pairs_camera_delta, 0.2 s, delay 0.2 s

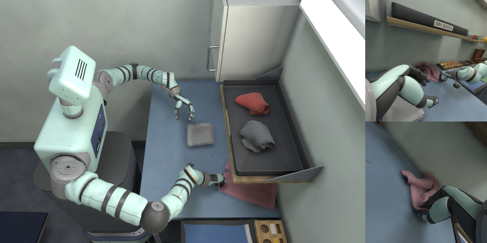R 171 288 1125, 30 58 76, 95 -29 -15, 0, tips 13 30 104, 17 41 105, 3 40 106. L 4 -16 1139, -10 99 -7, -99 -10 11, 37, tips 13 -14 104, 18 -64 105, 3 -64 105. Base. Camera 1072, -2 -63 -77

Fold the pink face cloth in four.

R: position x=-13 y=-20 z=-23 rotation rx=+0.7 ry=+2.8 rz=-2.3 thumb thumb_x=+3 thumb_y=+27 thumb_z=-13 index index_x=-2 index_y=-19 index_z=-10 middle middle_x=+1 middle_y=-10 middle_z=-6 | L: position x=+0 y=+0 z=+0 grip=+1 thumb thumb_x=+0 thumb_y=+0 thumb_z=+0 index index_x=+0 index_y=+0 index_z=+0 middle middle_x=+0 middle_y=+0 middle_z=+0 | base forward=+0 left=+0 turn_left=+0.0
